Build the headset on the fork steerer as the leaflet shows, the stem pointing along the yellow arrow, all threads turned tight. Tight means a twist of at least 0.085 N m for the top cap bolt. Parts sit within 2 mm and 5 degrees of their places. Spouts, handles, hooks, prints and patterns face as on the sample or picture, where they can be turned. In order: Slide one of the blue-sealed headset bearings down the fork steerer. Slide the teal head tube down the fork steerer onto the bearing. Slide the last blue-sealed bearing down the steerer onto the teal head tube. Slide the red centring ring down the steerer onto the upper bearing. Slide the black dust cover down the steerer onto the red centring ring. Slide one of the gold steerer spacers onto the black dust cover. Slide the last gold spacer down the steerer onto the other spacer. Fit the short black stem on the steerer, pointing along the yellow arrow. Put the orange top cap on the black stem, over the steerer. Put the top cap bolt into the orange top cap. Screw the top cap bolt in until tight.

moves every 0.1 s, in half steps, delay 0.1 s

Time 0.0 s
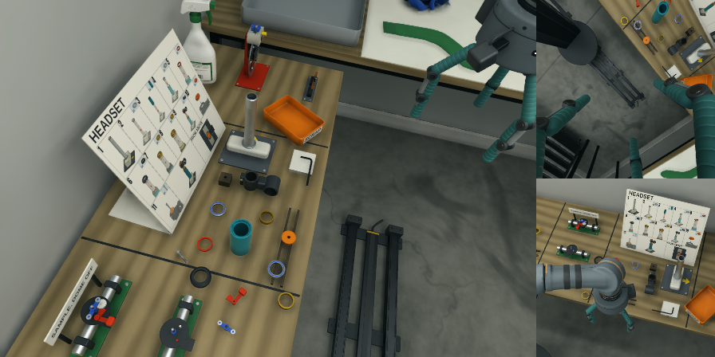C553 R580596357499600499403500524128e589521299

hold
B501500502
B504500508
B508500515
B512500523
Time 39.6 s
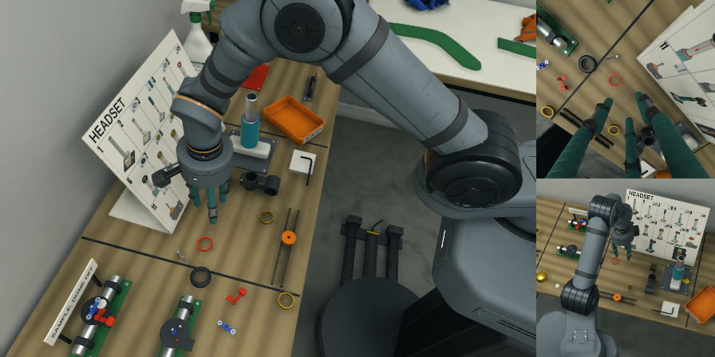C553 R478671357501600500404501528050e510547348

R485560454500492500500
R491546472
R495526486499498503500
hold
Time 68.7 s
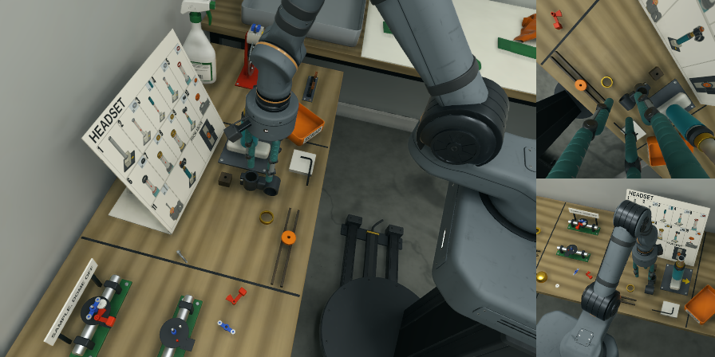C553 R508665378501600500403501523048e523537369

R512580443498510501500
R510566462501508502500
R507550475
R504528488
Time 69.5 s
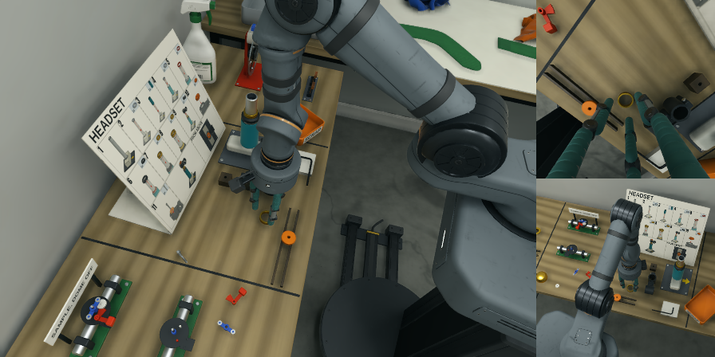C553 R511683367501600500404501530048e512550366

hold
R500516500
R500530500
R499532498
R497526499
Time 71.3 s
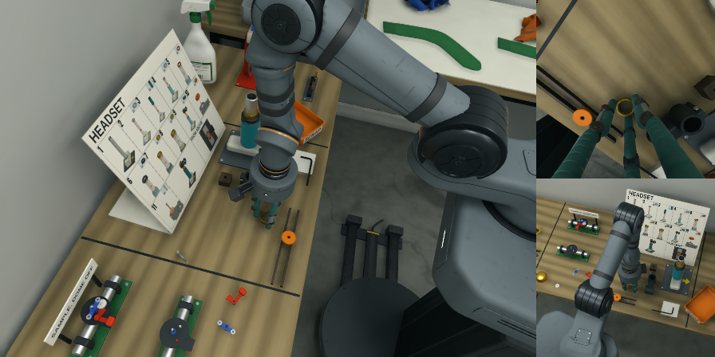C553 R511692367501600500404501530034e508559368

R500486500
R501468502
R500442510
R496420519
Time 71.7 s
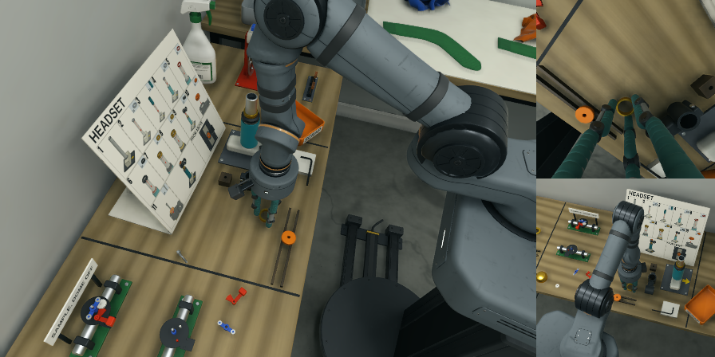C553 R511687367501600500404501529034e512551367

R492410530
R490408541
R488412550e565434516
R487418555e562448520
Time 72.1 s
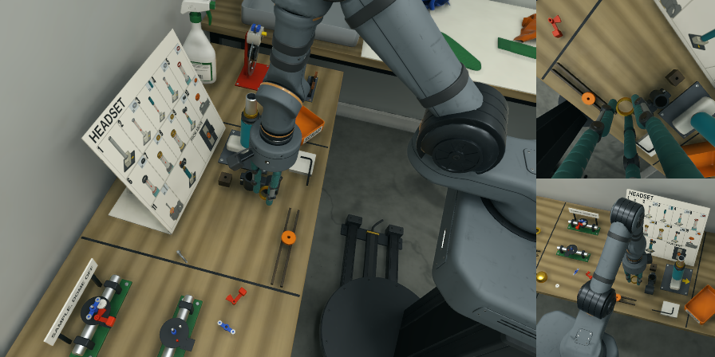C553 R509667374500600500404500529034e525534368

R487420562
R484422565
R482428569
R480436577
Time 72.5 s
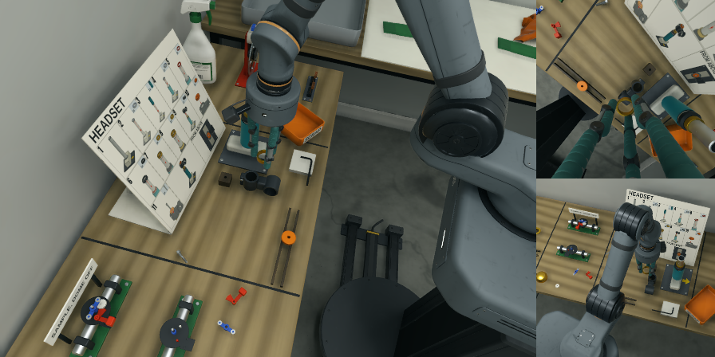C553 R506649388500600500404500529034e536527372

R479444585
R478454588
R476468592
R476484595
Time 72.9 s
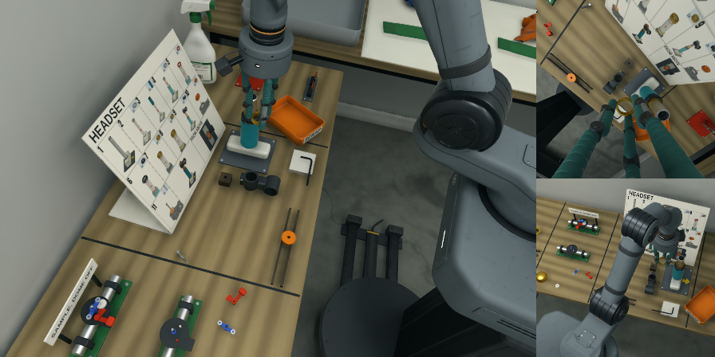C553 R502639403501600499404501529034e539527378

R480500577
R488508552
R494506526
hold
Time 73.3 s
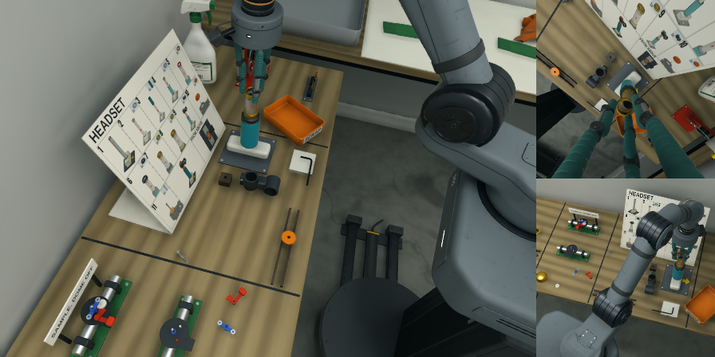C553 R498638420501600499404501529034e537534388

hold
hold
R500510500
R499520498
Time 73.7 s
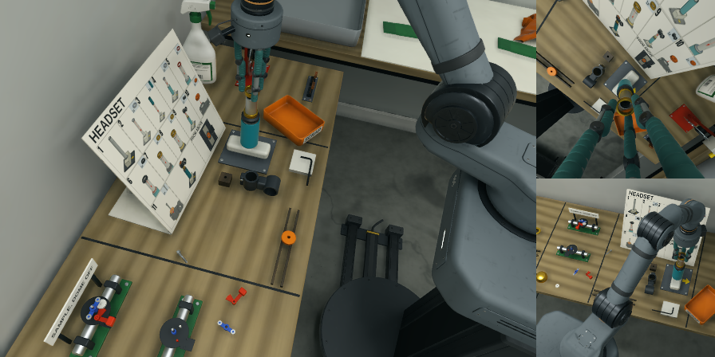C553 R498638421500600500404500529034e537535389

R499524498
R500524500
R500526500
R498526501
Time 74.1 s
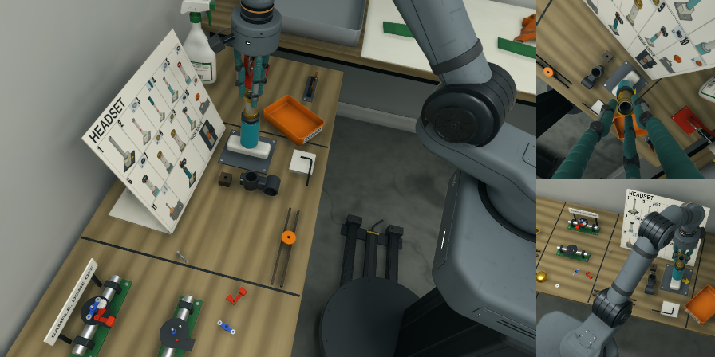C553 R498643420500600499404501529034e536536390

R500532500
R500538500
R500532500
R500518500
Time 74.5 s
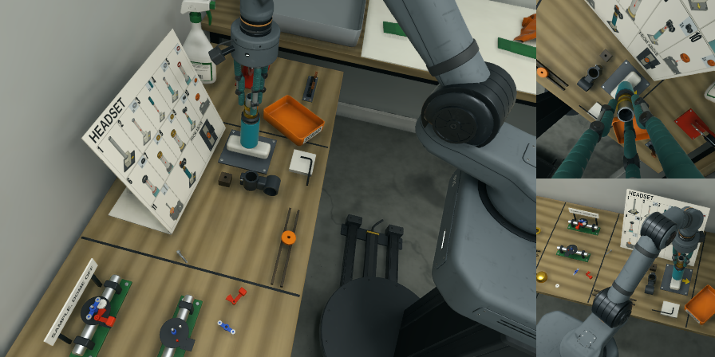C553 R498650420501600499404501530034e534540391

R500508500
hold
hold
R500502500499500498512
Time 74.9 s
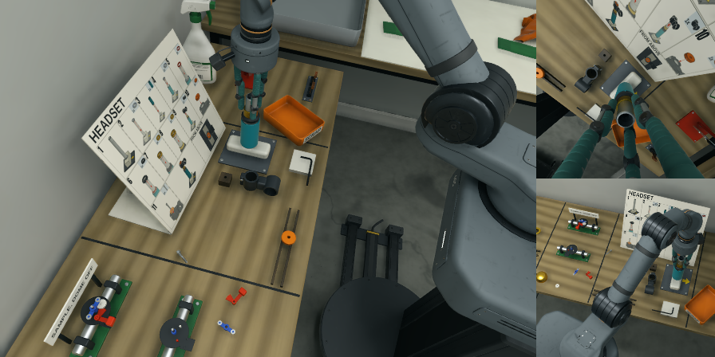C553 R498652421500600500404500529034e533541392

hold
R500502500500500500500
hold
hold
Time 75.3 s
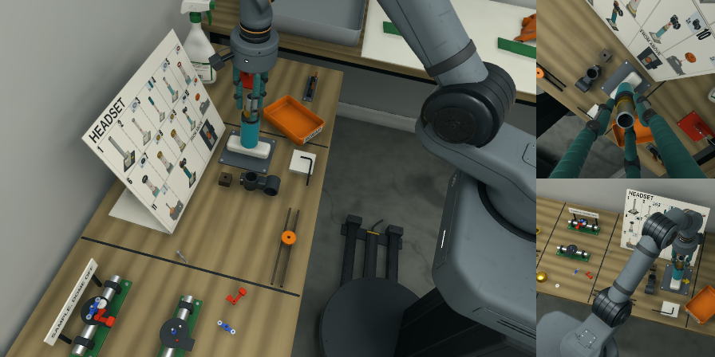C553 R498653420501600499404501529046e533541392

hold
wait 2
R500484500500500500506
R500462500
R501434497
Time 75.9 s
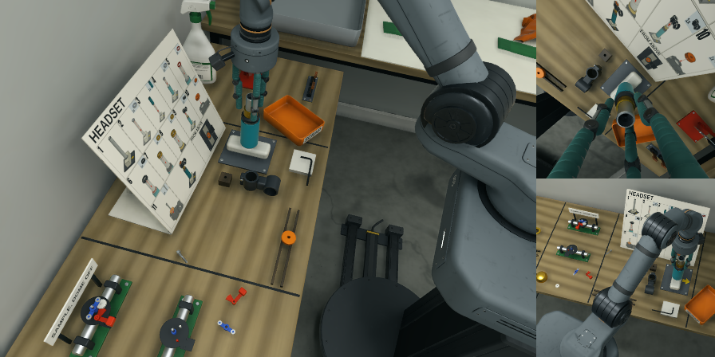C553 R498650421501600499404501530048e534539391

R500418493
R501430473500498500500
R501462448
R502506428499496498500
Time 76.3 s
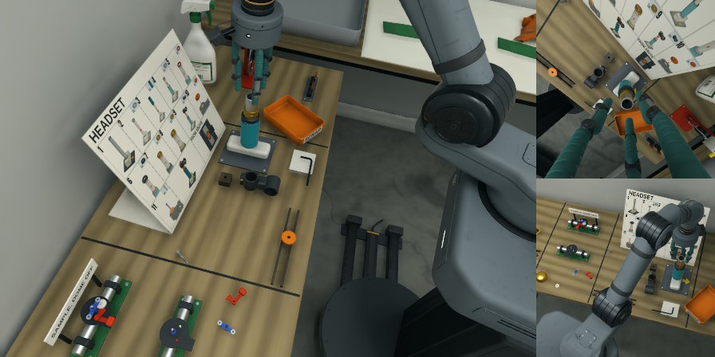C553 R498635416500600500404500529052e539531384

R500542420499496498500
R500568427499496498500
R503584437500496500500
R503592452500496500500
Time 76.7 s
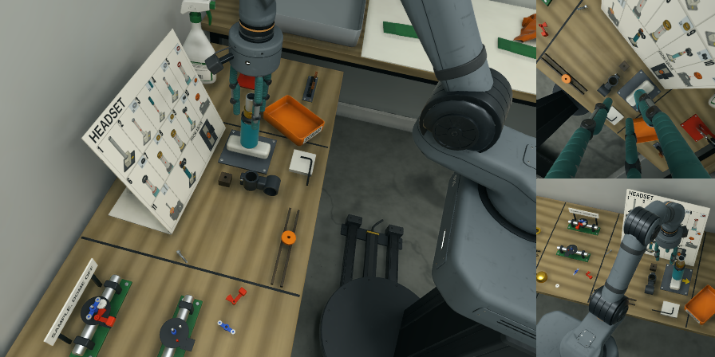C553 R498646400501600500403501526052e533532378

R501596463500496500500
R501600473500496500500
R500598483498496501500
R502578492
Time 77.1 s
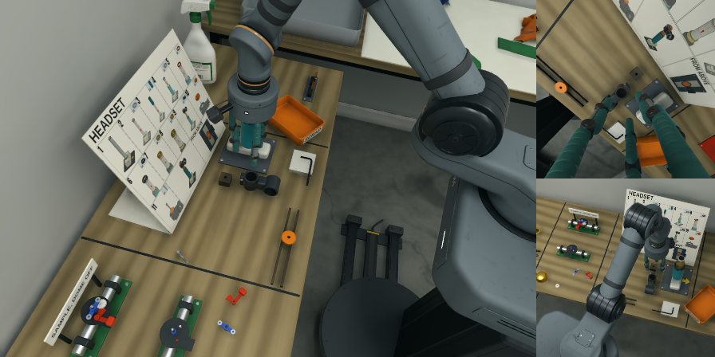C553 R499668393502600500403502523052e522544379

R502554499
R500526500501500502500
hold
hold
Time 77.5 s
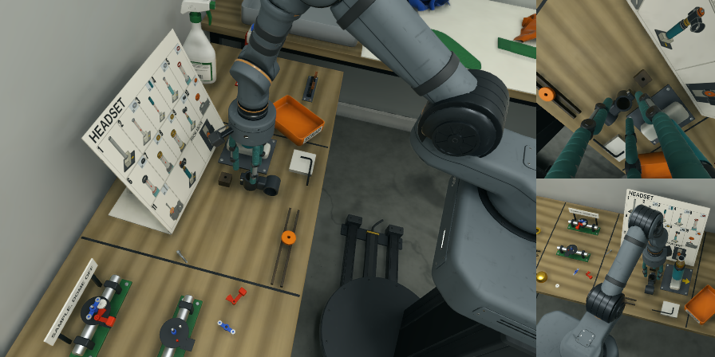C553 R499678392501600499402501522052e519549381

hold
R500516500
R500534500
R498538501500498500500
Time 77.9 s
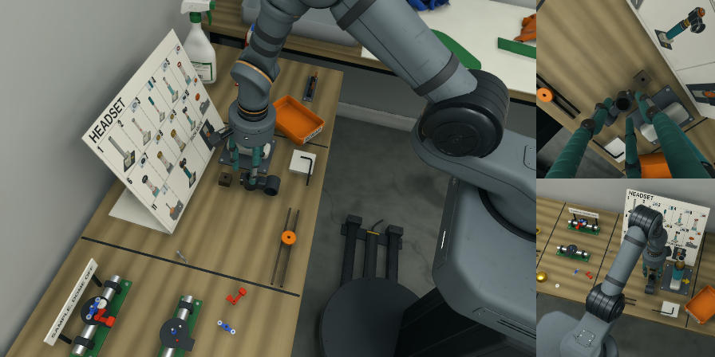C553 R499680392501600500403501522052e517552381

R500532500
R500526500
R500522500
R500512500
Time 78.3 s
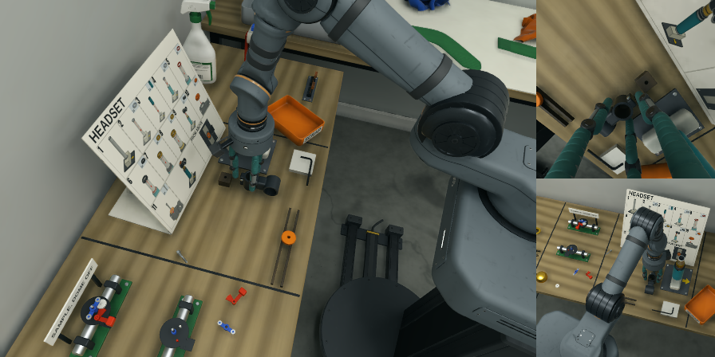C553 R499687392501600500402501521052e515558383

hold
R500500500
hold
R500500500500500500485
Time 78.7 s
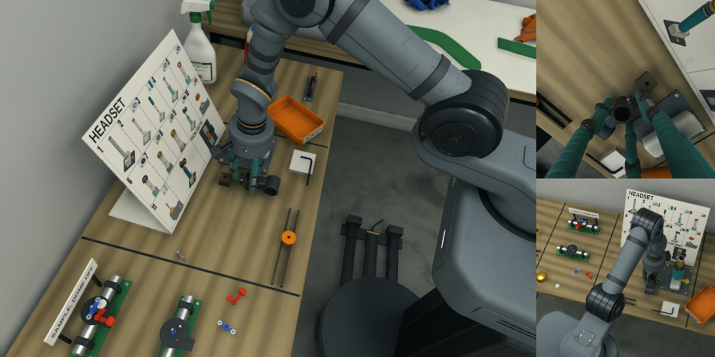C553 R499688392501600500402501521052e515558383

hold
hold
hold
hold
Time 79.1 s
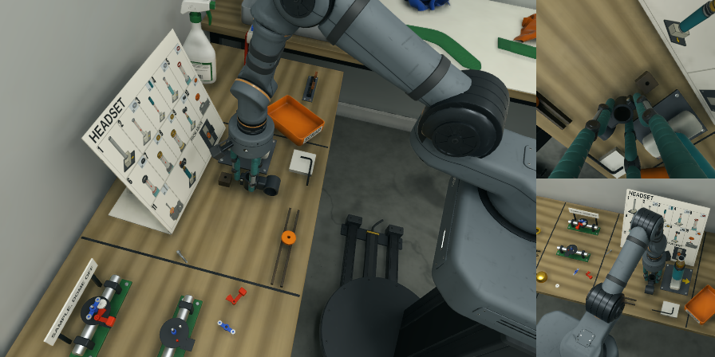C553 R499688392501600500402501521042e515558383

hold
hold
R500500500500500500505
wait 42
R500498500
R500484500
R500466500500498500500
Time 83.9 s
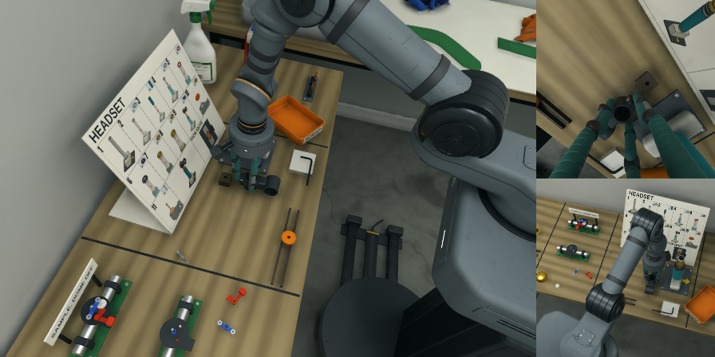C553 R499687392501600500402501521042e516557383

R500450500500486500500
R500440500500474500500
R501438502500468500500
R501440502499464498500
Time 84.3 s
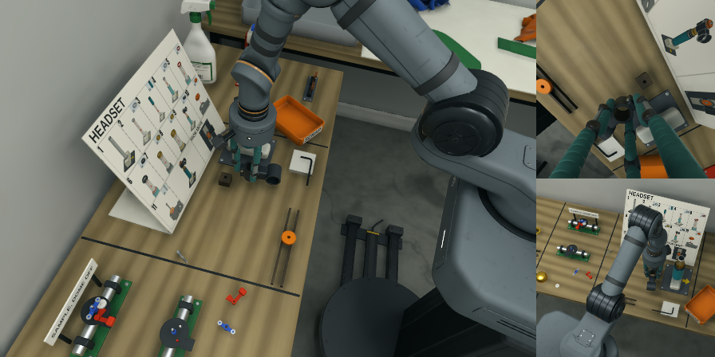C553 R499674392500600500400500505042e520546380

R501442502499464498500
R499444503499466498500
R501444504500466500500
R499442506500464500500
